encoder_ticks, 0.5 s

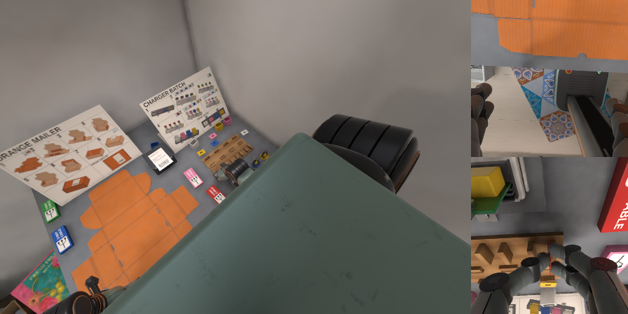R joints -22 1 106 0 -54 -89, 407 -243 45, 50 0 -87, 1 100 0, 0, tips 0 -7 145, 12 7 146, -12 7 146. L joints -30 15 134 13 -102 100, 250 269 141, 0 0 -100, 0 -100 0, 126, tips 0 75 145, 12 -74 147, -12 -74 147. Torso joints 869. Base. Camera 99 -46 816, 36 -35 -86, -69 -72 0
1800,2058,3249,2052,1437,1032,0,0,-7,145,12,7,146,-12,7,146,1703,2215,3567,2195,886,3188,126,0,75,145,12,-74,147,-12,-74,147,869,0,0,2048

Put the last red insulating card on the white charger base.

1795,2058,3290,2052,1401,1033,0,0,-1,142,12,2,144,-12,4,144,1703,2215,3567,2195,886,3188,126,0,75,145,12,-74,147,-12,-74,147,869,0,0,2048
